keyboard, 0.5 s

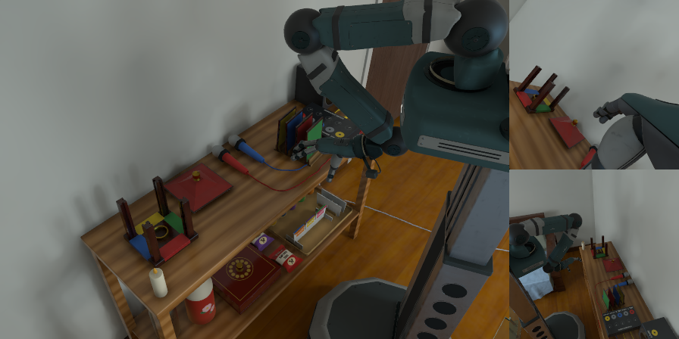R 156 808 884, -45 88 12, -83 -47 32, 96, tips 15 -12 123, 23 106 124, 6 106 125. Camera 1052, -1 68 73, 100 1 0

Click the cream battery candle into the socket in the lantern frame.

> a17 r5 s10 k1 q3 l3 x20 thumb 0 15 1 index 1 -16 1 middle 0 -13 0
